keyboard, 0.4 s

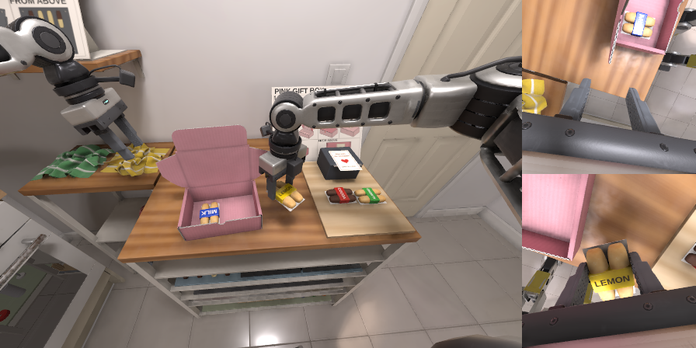R 53 341 321, 1 100 -1, 75 0 66, 56. L -314 236 358, 21 98 3, 17 0 -99, 50. Base. Head -10 42. Camera 467, 0 67 74, 100 0 0

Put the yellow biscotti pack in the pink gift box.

R> a100 f11 w14 e25 x10
